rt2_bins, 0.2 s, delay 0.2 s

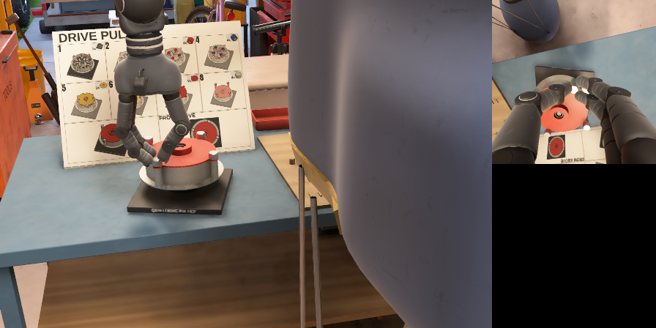R 538 284 122, 0 -1 -100, 36 93 -1, 5, tips 0 -15 176, 15 12 178, -15 12 178. Camera -428 410 534, 87 -26 -42, -30 -95 -2

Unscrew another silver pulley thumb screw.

0 129 128 127 128 128 83 248 128 128 128 128 128 128 128 128 128
